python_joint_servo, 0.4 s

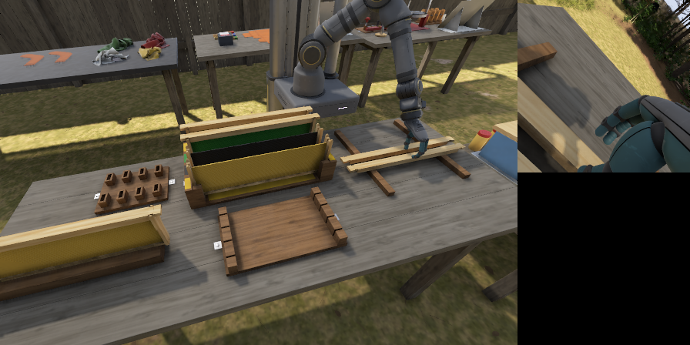R joints -64 41 -27 113 106 -9 -61, 447 252 65, 0 0 -100, 100 0 0, 36, tips 13 15 105, 18 63 105, 4 64 105. Torso joints 576. Base. Camera 968 -431 613, -71 16 -69, 24 97 -3
arm.servo_j([-1.125, 0.709, -0.471, 1.980, 1.852, -0.165, -1.060])
arm.gripper.move(0.036)
arm.move_thumb(0.013, 0.015, 0.105)
arm.move_index(0.018, 0.063, 0.105)
arm.move_middle(0.004, 0.064, 0.105)
torso.move(0.576)
base.move(0.000, 0.000, 0.000)

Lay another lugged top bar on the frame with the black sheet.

arm.servo_j([-1.186, 0.773, -0.535, 1.969, 1.807, -0.115, -0.961])
arm.move_index(0.018, 0.064, 0.105)
arm.move_middle(0.004, 0.063, 0.105)
